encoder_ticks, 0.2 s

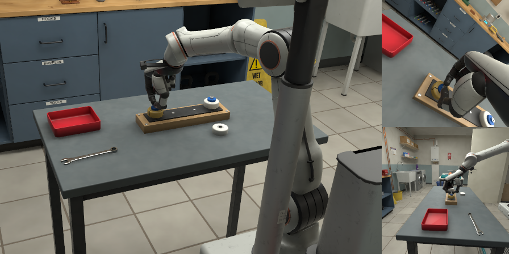R joints -12 12 100 -21 39 6, 685 130 70, -1 -1 -100, 100 5 -1, 0, tips 24 52 155, 26 80 156, 9 64 89, -14 61 80, -31 60 72. Torso joints 376. Camera -654 622 791, 79 -37 -49, -39 -92 6
1912,2180,3181,1811,2489,2119,0,24,52,155,26,80,156,9,64,89,-14,61,80,-31,60,72,376

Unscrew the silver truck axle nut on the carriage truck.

1948,2184,3178,1999,2473,1842,0,25,58,152,27,74,154,9,64,89,-15,61,80,-31,59,73,376
